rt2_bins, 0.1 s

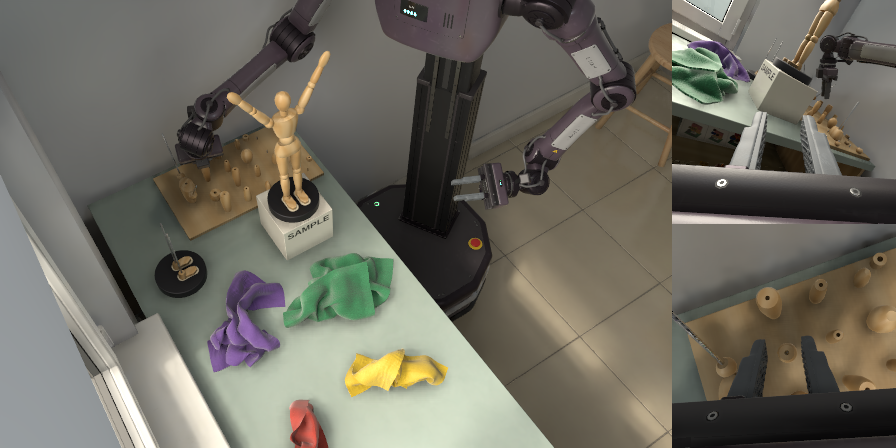R 402 -490 848, -36 -36 -86, -71 71 0, 30. L 192 150 843, 64 -76 12, -72 -54 43, 30. Base. Camera 1274 391 2207, -51 -28 -82, -46 89 -2

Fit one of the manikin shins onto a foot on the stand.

0 128 128 121 128 128 128 185 128 128 128 128 128 128 186 128 128 128
